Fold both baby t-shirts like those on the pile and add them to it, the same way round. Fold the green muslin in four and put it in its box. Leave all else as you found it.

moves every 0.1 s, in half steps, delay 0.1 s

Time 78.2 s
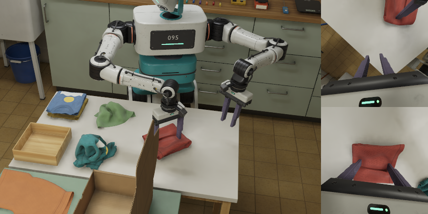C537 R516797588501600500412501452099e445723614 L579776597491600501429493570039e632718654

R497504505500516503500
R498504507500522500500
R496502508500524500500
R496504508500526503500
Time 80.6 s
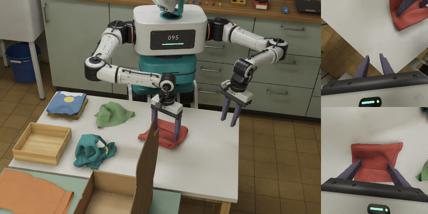C537 R513797600500600500419500558099e440725615 L579776597491600501429493570039e632718654

R496504508501520502500
R497506505503514503500
R497506503503508503500
R497504503
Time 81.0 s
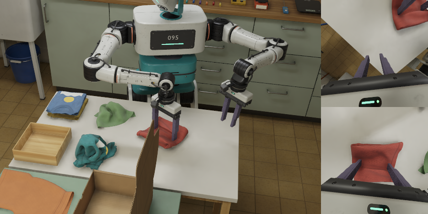C537 R513797601500600500428500569099e439726616 L579776597491600501429493570039e632718654

hold
hold
hold
R497484500
R496468501501500502497
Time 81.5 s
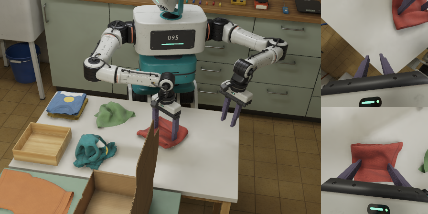C537 R513797601500600500429500570099e439726616 L579776597491600501429493570039e632718654

R496462501500494503496
R496462501500486503500
R497466500500476500500
R495472497500468500496
